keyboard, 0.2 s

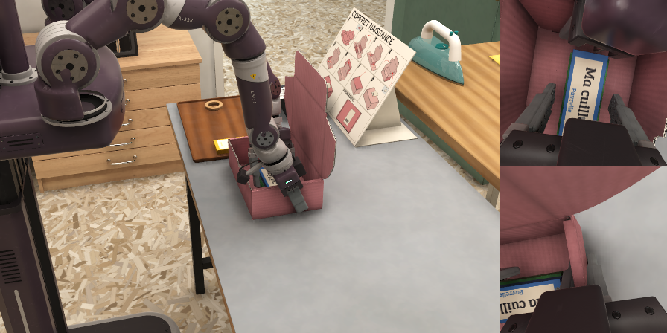R 102 809 1168, 39 92 9, 24 0 -97, 13. L 46 796 1258, 10 91 -39, -97 0 -24, 79. Base. Camera 1632, -1 52 86, 100 2 0

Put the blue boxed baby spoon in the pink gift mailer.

R> x9 L> r41 w1
